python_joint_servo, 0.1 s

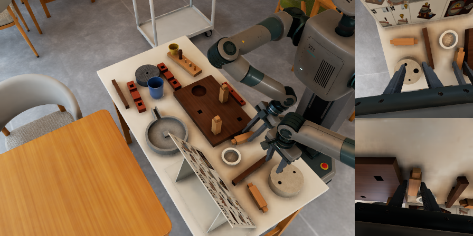R joints 100 -3 -122 134 -124 91 154, 451 -3 32, 57 -11 -82, 19 98 0, 40. L joints 111 45 -105 118 -78 83 -111, 527 220 176, 0 0 -100, -1 -100 0, 50. Torso joints 609. Base. Camera 1101 530 1258, -28 -52 -81, -86 51 -4
right.servo_j([1.751, -0.050, -2.130, 2.336, -2.156, 1.585, 2.681])
right.gripper.move(0.040)
left.servo_j([1.933, 0.791, -1.837, 2.056, -1.356, 1.449, -1.933])
left.gripper.move(0.050)
torso.move(0.609)
base.move(0.000, 0.000, 0.000)

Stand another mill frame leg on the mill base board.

right.servo_j([1.706, -0.024, -2.132, 2.317, -2.198, 1.604, 2.647])
